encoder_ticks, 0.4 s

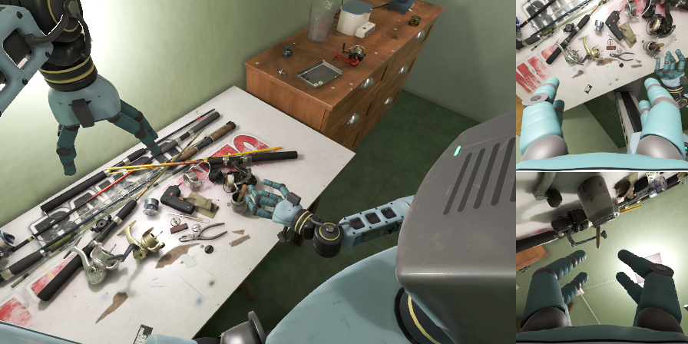R joints 41 38 -90 122 -44 -60 24, 458 14 111, 89 43 -13, -36 85 39, 42, tips 19 -29 131, 19 29 131, -19 29 131, -19 -29 131. L joints -22 136 41 91 -48 97 -61, 443 289 386, 0 0 -100, 0 -100 0, 112, tips 19 66 131, 19 -66 131, -19 -66 131, -19 66 131. Torso joints 595. Camera 60 190 734, 58 -25 -78, -36 -93 3
2509,2478,1020,3437,1548,1360,2324,42,19,-29,131,19,29,131,-19,29,131,-19,-29,131,1799,3595,2510,3079,1506,3157,1350,112,19,66,131,19,-66,131,-19,-66,131,-19,66,131,595

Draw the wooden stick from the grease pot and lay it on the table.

2503,2460,1020,3430,1548,1336,2313,42,19,-29,131,19,30,131,-19,30,131,-19,-30,131,1799,3595,2510,3079,1506,3157,1350,112,19,66,131,19,-66,131,-19,-66,131,-19,66,131,595
